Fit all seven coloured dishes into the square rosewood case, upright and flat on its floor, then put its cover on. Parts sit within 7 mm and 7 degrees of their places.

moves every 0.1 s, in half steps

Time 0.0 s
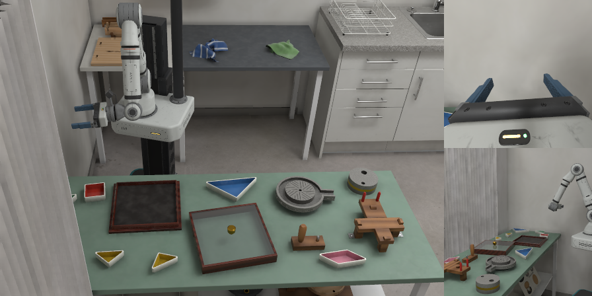C538 R361778650401507486486499599110e414694707

hold
B500500503
B500500509
B500500520
B500500534
R502500501 B500500547
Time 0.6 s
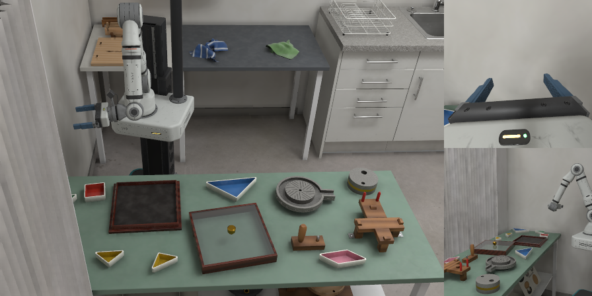C538 R364777649402507484484499599110e416694707

R503500499 B501501560
R503500499 B501501572
B501501582
R501500498 B501502593
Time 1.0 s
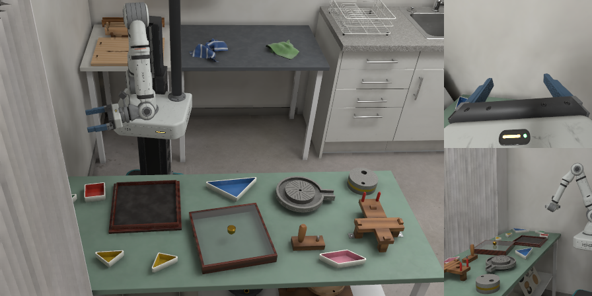C538 R378778644404507472472499596110e421694708

B502503604
B502504611
R500500500 B501504618
R501498503500498500500 B502507619
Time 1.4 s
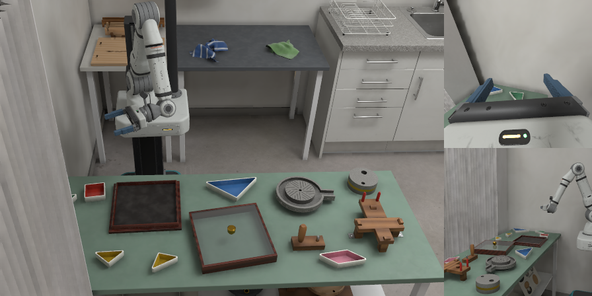C538 R399777639411507454454499589110e431694710

B500507619
B499507619
B499510616
B501513611
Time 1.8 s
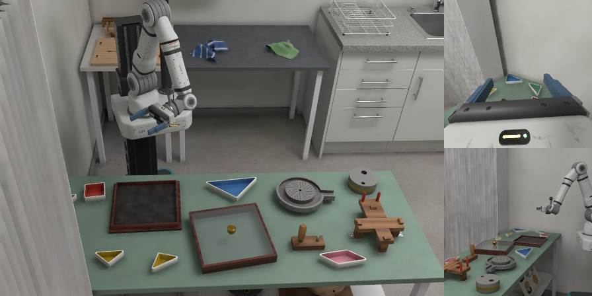C538 R432777639428507431431500572110e442694716

B499511606
B500513604
B503517592
B502515584
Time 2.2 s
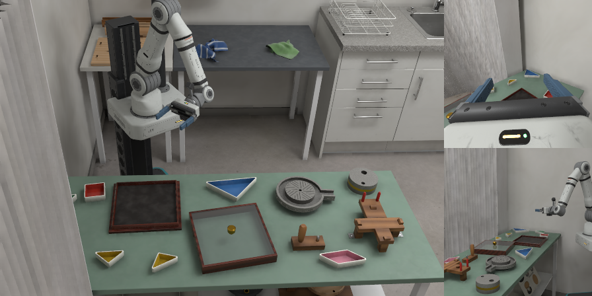C538 R459778646445507417416499555110e450694723

R491500499 B502515578
R492498502 B505518563
B504517548
R495500497500502500500 B503515538
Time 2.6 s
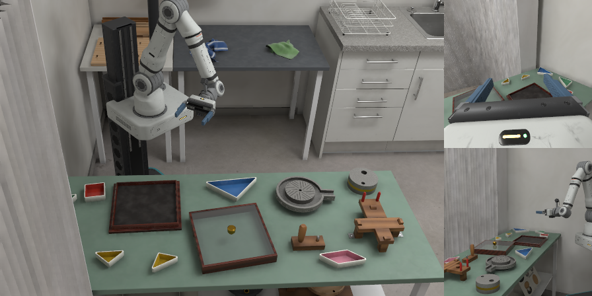C538 R475778653458507409409499542110e455694729

R488496499 B503517526
B502518515
B503517510
B508518512
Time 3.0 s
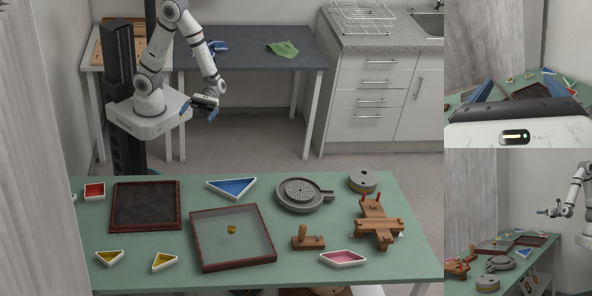C538 R480777656463507407407499537110e457694730

B514518515
B521518517
B528517519
B534517524
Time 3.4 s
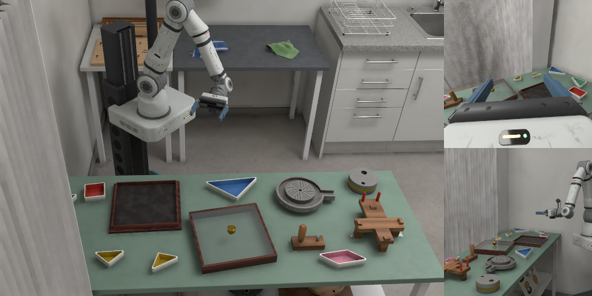C538 R491777657470507405405499530110e465694729

B539517532
B543517540
B548518548
B552518555
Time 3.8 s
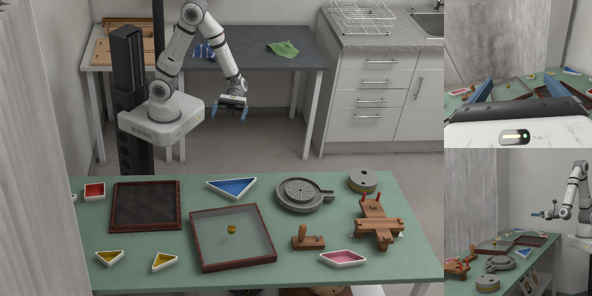C538 R513778656479507402402499521110e480694724

R500500500 B556520560
R504502501 B557519563
B559521568
R499498502 B562523569
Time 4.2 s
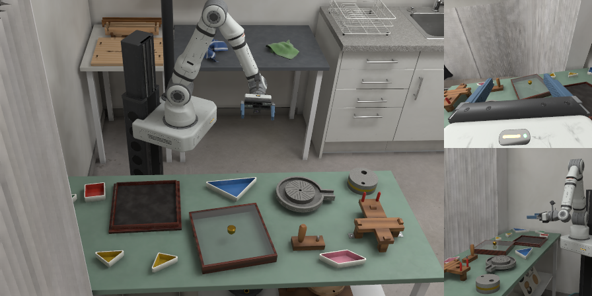C538 R548777660497507400400499503110e501694722

B562523571
B560522568
B560525562
B557526560
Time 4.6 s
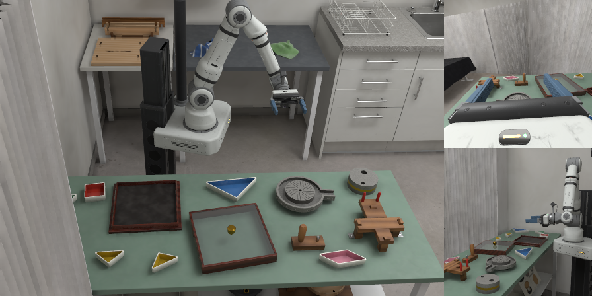C538 R583777671516507401401499484110e526694723

B553525559
B550527553
B546529543
B539528540
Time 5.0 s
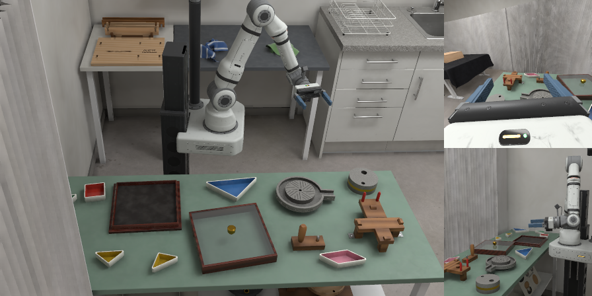C538 R612778686532507405405499468110e546694727

B534529534
B529531527
B522531522
B516532513
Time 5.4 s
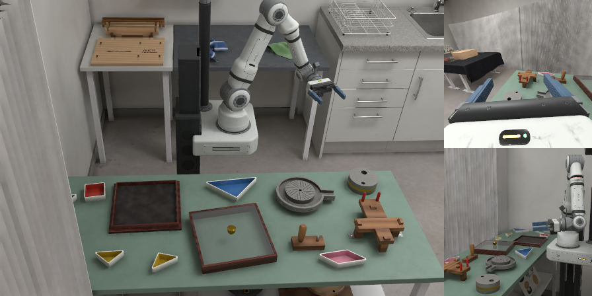C538 R628778697541507409409499458110e558694732

R497498498 B509533504
B504533495
hold
R497500498
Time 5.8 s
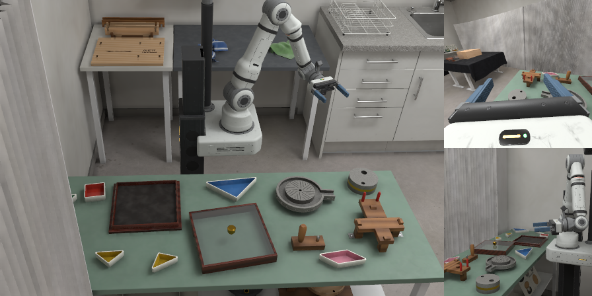C538 R631777699543507410410499457110e561694733

hold
R500500500
hold
hold
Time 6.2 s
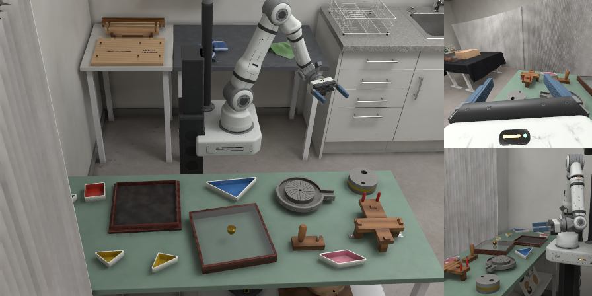C538 R631777698542507410409499458110e561694732

hold
B500500500
R500504500
R500516500e500516500
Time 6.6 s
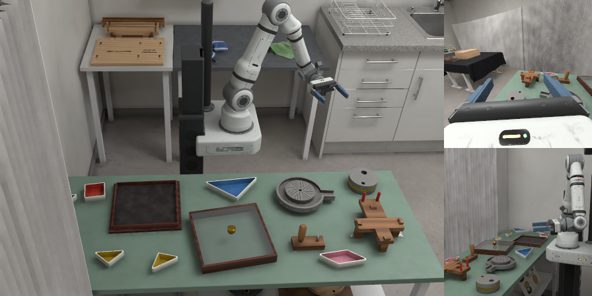C538 R631778698542507410409499458110e561694732

R500532500e498534499
R500546500e500546500
R500554500e508550503
R500556500e509550504
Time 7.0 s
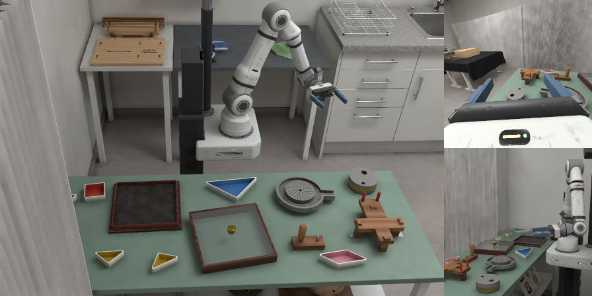C538 R631786698542507410409499458110e562702733

R500550500e503548502
R498546499e500546500
R500544500e498546499
R500544500e498546499
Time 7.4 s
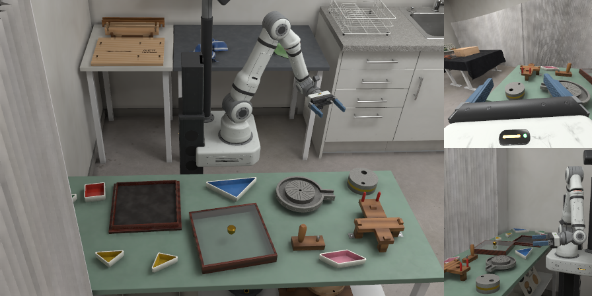C538 R631796698542507410409499458110e563712733

R500544500e498544499
R498544499e500544500
R500544500e500544500
R500542500e498544499
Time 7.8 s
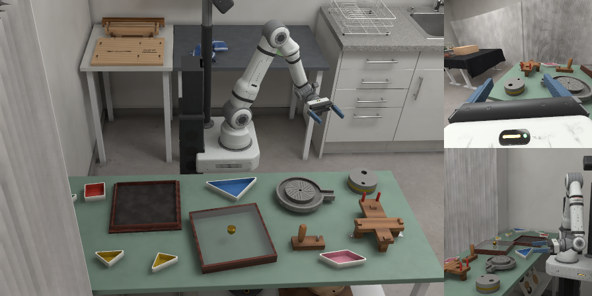C538 R631805698542507410409499458110e563721733

R500538500e494542498
R500530500e487538494
R500516500e491524496
hold
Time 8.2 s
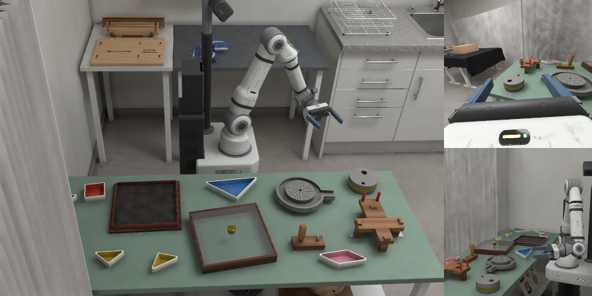C538 R631811698542507410409499458110e561728732

hold
hold
hold
R499482497502502501460
